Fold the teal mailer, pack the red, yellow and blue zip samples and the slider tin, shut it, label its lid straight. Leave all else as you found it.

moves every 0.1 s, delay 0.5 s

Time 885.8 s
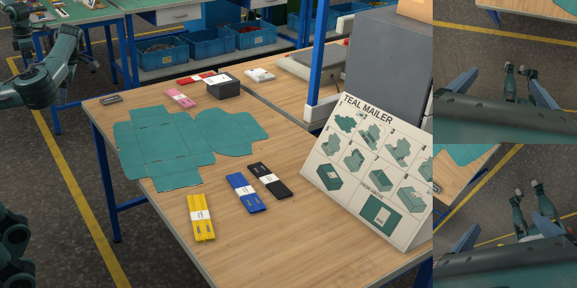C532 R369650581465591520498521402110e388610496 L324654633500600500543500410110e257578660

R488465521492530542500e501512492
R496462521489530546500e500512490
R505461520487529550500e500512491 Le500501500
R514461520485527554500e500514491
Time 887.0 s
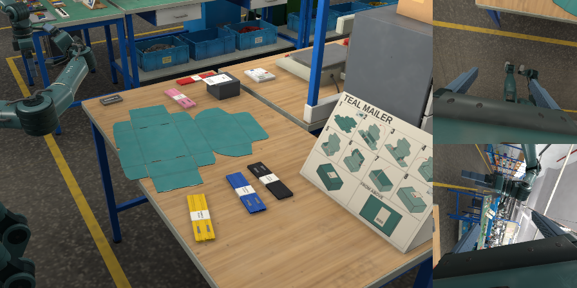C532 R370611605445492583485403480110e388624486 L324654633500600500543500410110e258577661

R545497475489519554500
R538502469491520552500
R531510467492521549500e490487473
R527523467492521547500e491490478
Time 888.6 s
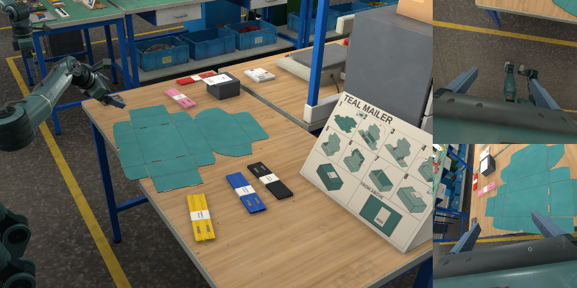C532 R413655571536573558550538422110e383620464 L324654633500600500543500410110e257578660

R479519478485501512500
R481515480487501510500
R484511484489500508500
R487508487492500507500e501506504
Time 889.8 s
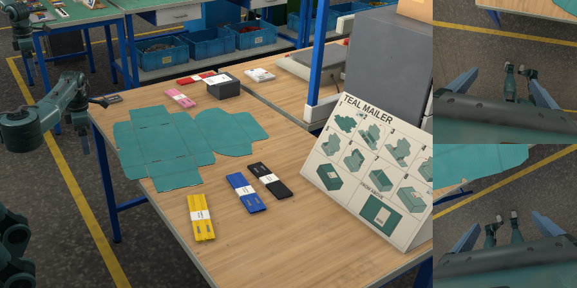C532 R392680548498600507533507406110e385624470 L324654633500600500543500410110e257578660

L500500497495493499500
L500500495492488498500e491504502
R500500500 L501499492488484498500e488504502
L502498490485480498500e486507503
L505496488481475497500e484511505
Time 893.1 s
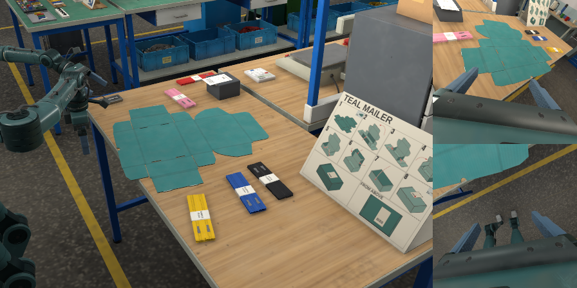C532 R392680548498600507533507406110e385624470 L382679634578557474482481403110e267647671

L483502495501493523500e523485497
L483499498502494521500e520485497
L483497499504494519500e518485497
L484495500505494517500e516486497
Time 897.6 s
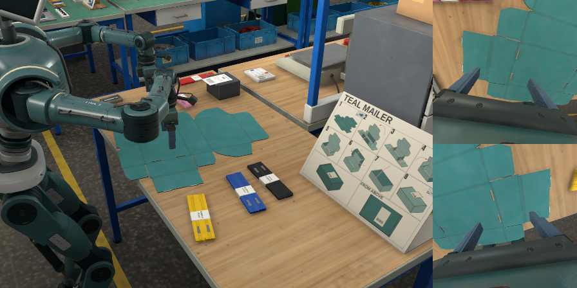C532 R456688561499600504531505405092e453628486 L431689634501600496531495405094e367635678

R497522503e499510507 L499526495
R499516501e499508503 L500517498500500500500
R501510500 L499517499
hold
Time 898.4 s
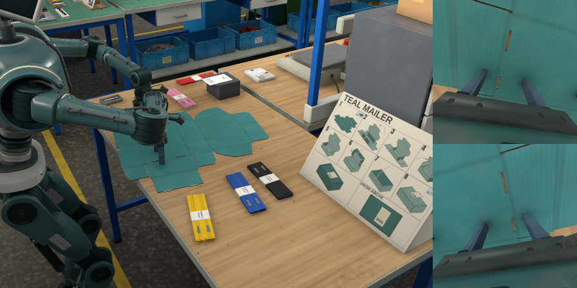C532 R447710570501600500531500405074e454638497 L428712621501600501532501405076e373646672

R524509507499494500500 L509509502499493500500
R526509508499493500500 L510509502499492500500
R525509508499493499500 L511509503499492500500
R521509506500495499500 L509509503499493500500
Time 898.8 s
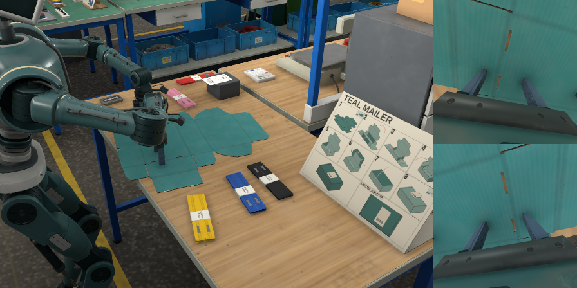C532 R447710570500600501533501406075e454638497 L428712621500600501532501405076e373645671

R517509505499497500500 L508509503499495500500
R511509503499498500500
R507509501
hold
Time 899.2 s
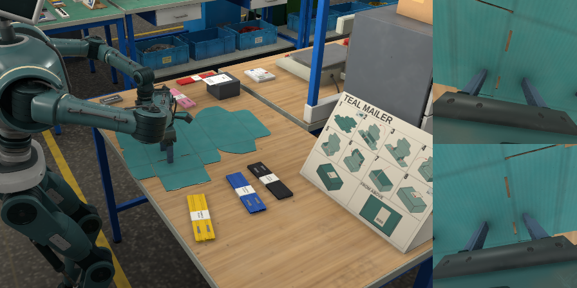C532 R455710573500600500542501409075e454638501 L430712622500600501541501409075e375645670

hold
R504499499 L502498501
R508489499 L504489504
R524485498501501500500 L513485515498501499500
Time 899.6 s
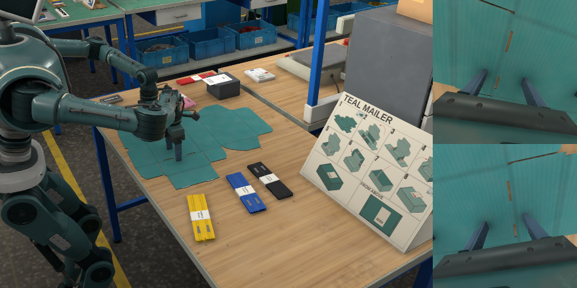C532 R460710574500600500546501411075e454638502 L432712622500600501546501411075e376646670

R540488496503502500500e501492497 L520488527498502498500
R549493495503503501500e501494501 L526493534498501498500
R551495496503502502500e501497506 L527495535498501498500
R550495496503502501500 L528495535498502498500
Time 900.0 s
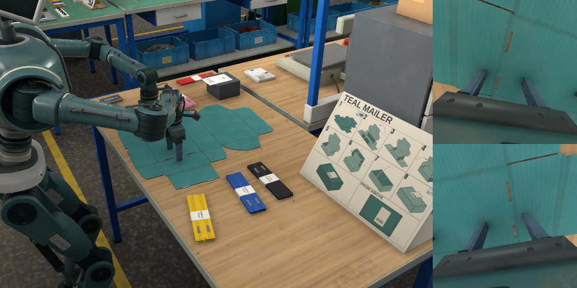C532 R461709574499600500546500411075e454637502 L433710623499600500546501411075e376645670

R546498497502502501500 L527494534498502498500
R536506501 L525497530498502499500
R525514505501501500500 L524501528498501499500
R512516505 L521508519499501499500
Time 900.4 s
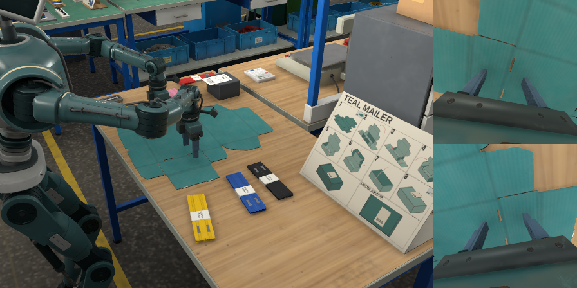C532 R480704572498600504543504410075e455635502 L443707636501600497544497410075e375642671

R504513502 L517513512
R501510500 L510514504
R500508500 L503512501e504501496
R499506500 L500510500
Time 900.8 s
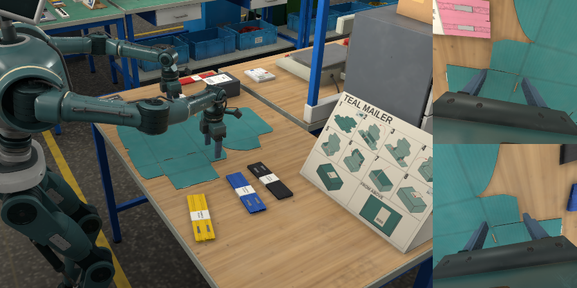C532 R496706572496600506541507409075e454637510 L454705649502600494541493409075e379641668

L501508501
L501506500
hold
hold
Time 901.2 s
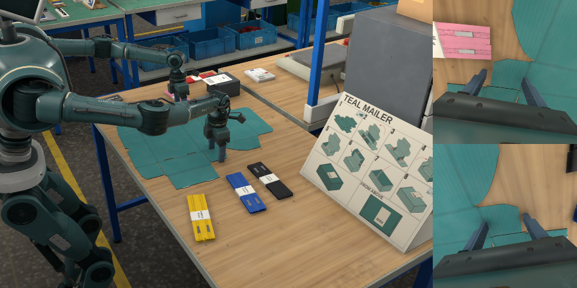C532 R497710573497600506541507409075e454639512 L458711652503600493541493409075e383643664

R498503502 L502502494
R496501504 L503501489
R494501507 L504501486
R494501509500499500500 L504501488500500500500
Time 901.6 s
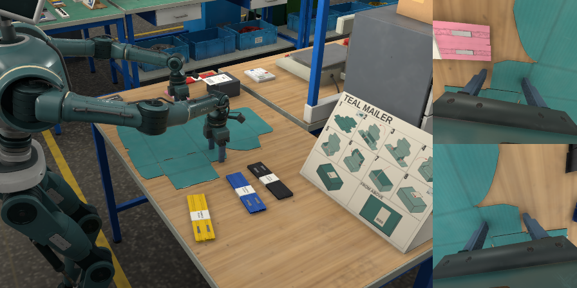C532 R497710573498600506541506409075e454639512 L458712652503600494541493409075e383643664

R496499507494499498500 L503499492506500503500
R496495507488500495500 L503496492512501506500
R496493507486500494500 L503493492514501506500
R496493507488499494500 L503492492512500505500
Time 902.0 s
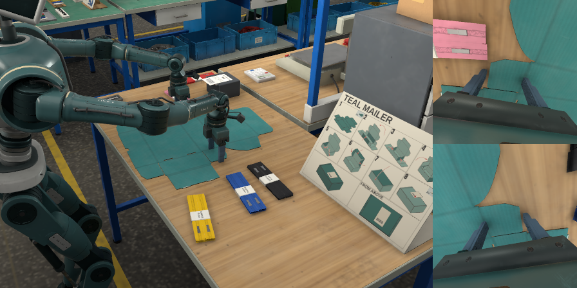C532 R496710574498600505541506409076e454639512 L459712649502600494541494409076e384643663

R496489509498499499500e500491508 L503488490502500501500
R495484510508500504500 L504483489491501496500
R494481512516500507500 L505480487484501493500
R494481511518499508500 L504481489482501492500
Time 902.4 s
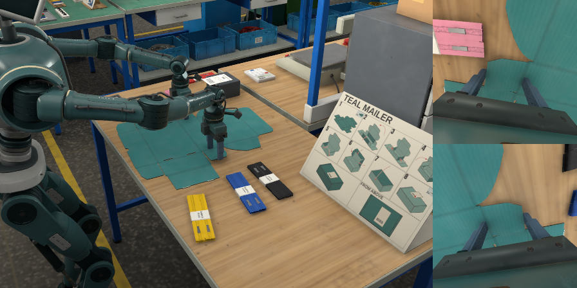C532 R496708574505599489540488409078e453637519 L459711649495599511541512410078e390641658

R499490501513499506500 L500489499482501492500
R504502490507500504500 L495498510482500492500
R506514487502500501500 L494508515483500492500e475509520
R504521490499500500500 L495513512484500492500e480513514
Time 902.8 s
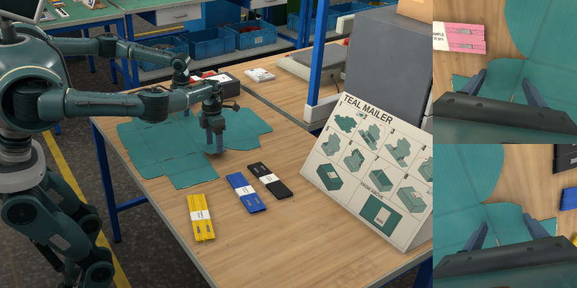C532 R495702576503600494540493409078e454633517 L460704647497600506541507409077e389639660

R500521499 L499514503486500493500e486516506
R498516505 L503511496488499494500e492513502
R497509507 L505500490492500496500
R497504505 L505489488495500498500
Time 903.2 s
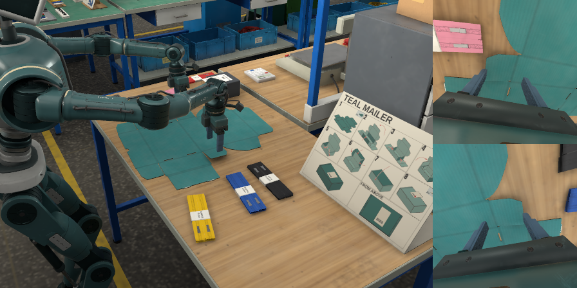C532 R496702574498600506541506409075e455635510 L459702649508598481540479411075e380641668

L506483485
R498500504501500500500 L507483482
R499500503 L509486478501501501500
L511490475503501502500
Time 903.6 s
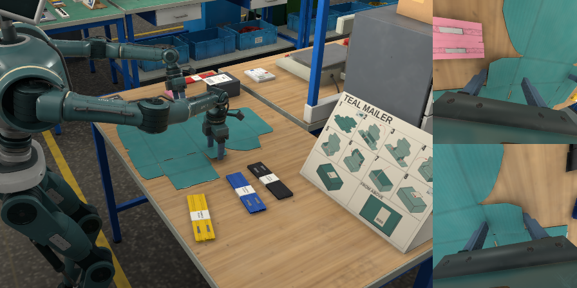C532 R496709574498600504541505409076e454638513 L459706649516592465538461416076e376646669

L512496472505500502500
L513504469506500503500
L512510474506500503500
R500499501502500501500 L510514480506500503500
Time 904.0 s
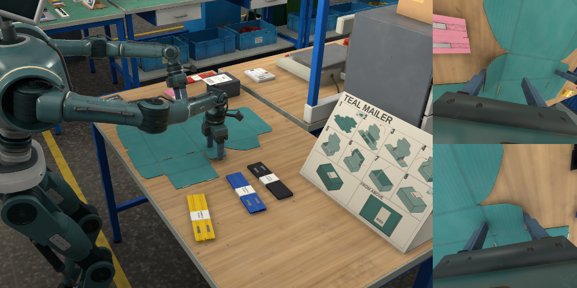C532 R496709575498600504541505409076e454638513 L462700642516592464538460416076e378644668

R499497501507500503500 L506518486505500502500
R499495501513500506500 L505518490
R500494500517500508500 L503516494501500500500
R500492501517500508500e498504479 L502514497
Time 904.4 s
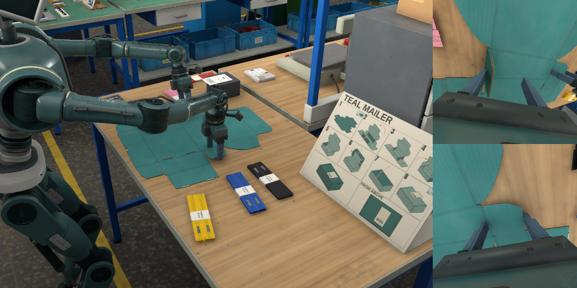C532 R496709575498600505541505409075e454638513 L467700631513595472539469413075e387643661

R500487502515500507500 L500512499
R498483504511500505500 L500510500
R496483509506500503500
R495485514
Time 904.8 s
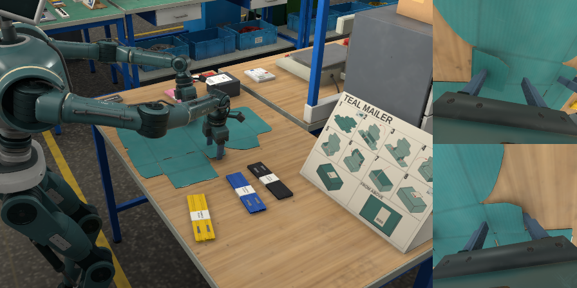C532 R495707576490597521540523411075e454640507 L469707626511597476540474412075e390645655

R492487521499500500500
R490490525497500498500 L500509500
R488496529495500498500
R488502530494500497500
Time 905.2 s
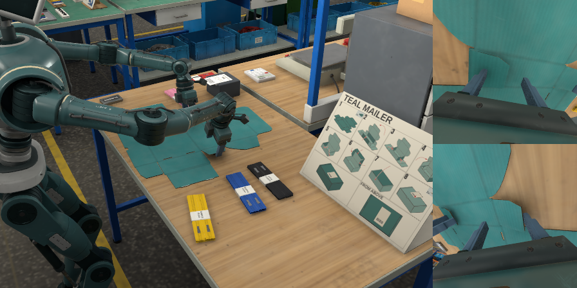C532 R495701577484592537538540417076e454640502 L470709626511597478540475412075e391645654

R490510526493500497500
R492516520494500497500
R494519515495500498500
R496519511e497504516
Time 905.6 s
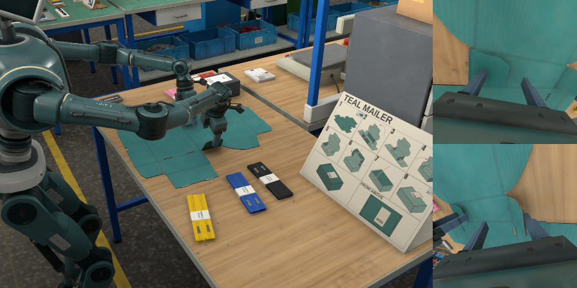C532 R490696586485593533539536415075e454638509 L470709626511597478540476412074e391645654

R498518507499500500500 L500505500
R500515503 L500503500
R500510500 L500502500
R501504499
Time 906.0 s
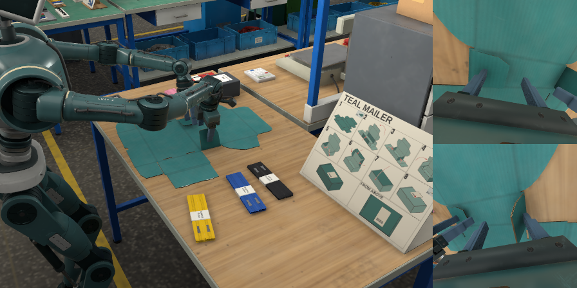C532 R486701595489596524540527412075e453639519 L470709626510597478540476412074e391645654

R501502499
hold
R501500498 L499501502500500500500
R502491496497500499500 L495492509503500502500
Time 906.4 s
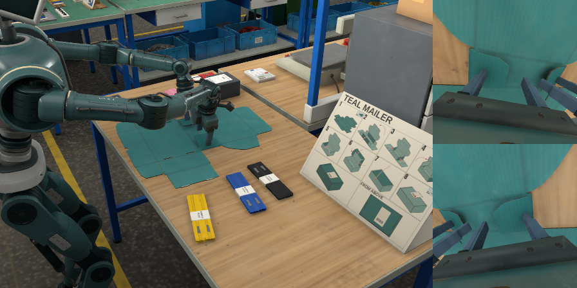C532 R485706598490597523540526412075e452640522 L470708626510597478540475412075e391645654

R503481492493500497500 L490482518506500503500e497484512
R502480483490500495500 L484480521509500504500
R498486474488500494500 L477486518511500505500
R483495471491500496500 L467495504508500504500
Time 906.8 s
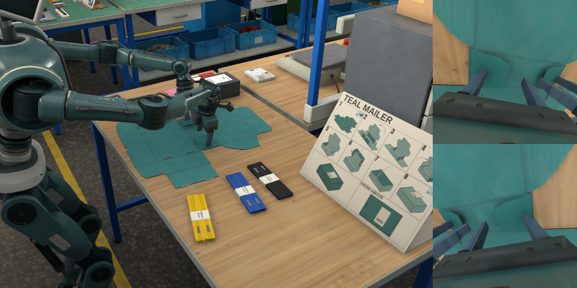C532 R485706597490597524540526412075e452640522 L470708626511597477540475412075e391645654

R468500472e505492463 L458501492504500503500
R461503470499500500500 L451504490
R462503468499500500500 L451505493
R464505464 L450506497e468500524
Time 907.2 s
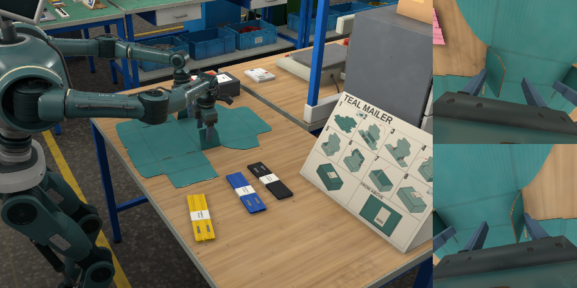C532 R486699591496599510541511410075e454634519 L463702633505599490541489409075e388639660

R467506463 L451506500
R468506462 L450506501
R468506463 L451507500
R469506465 L453508500500500501500
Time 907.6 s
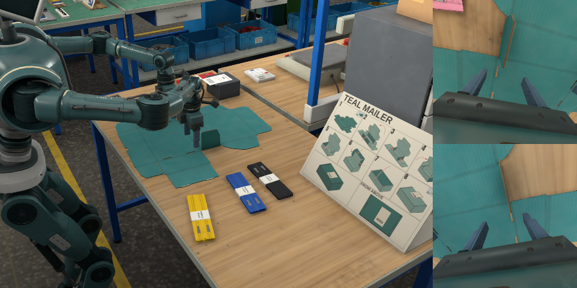C532 R471700578498600507541507409075e455632503 L444702631503600494541493409075e376640671

R471508468e490499469 L457509500
R474510472 L462511498
R477511478 L468512497
R486513488 L482513498
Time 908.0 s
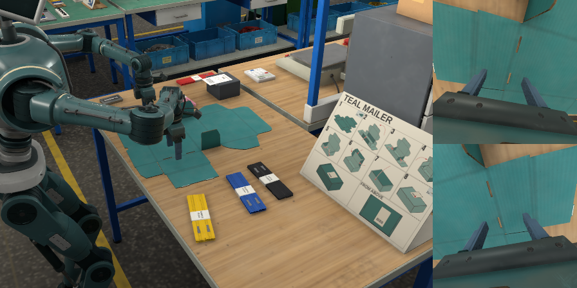C532 R457702562498600506542507409075e452633486 L423705631504600494541493409075e361641679

R494514496 L493514499
R500509500 L500509500
hold
hold
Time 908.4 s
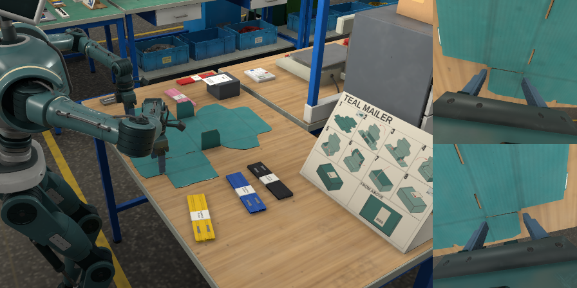C532 R446706550498600506542507409075e448633474 L407709630503600494541493409075e349642683

R500500501
R500500502 L501504499
R498501506 L503503495
R496502510 L505502490
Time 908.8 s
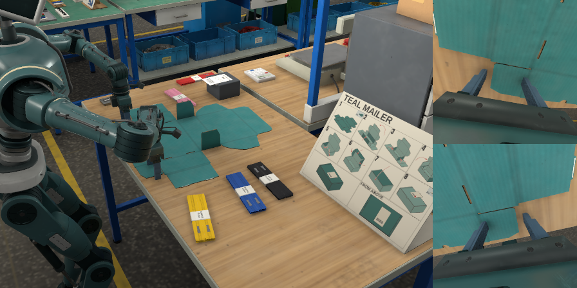C532 R445710549498600506542507409075e448635474 L405711630503600494541494409075e349643683

R495502511 L506502487
R495502510500500500500 L506502488499500500500
R497500507494500498500 L504500491505500503500
R498496506488500495500 L503497492511500505500e531498489
R498494506486499493500 L503495492513500506500
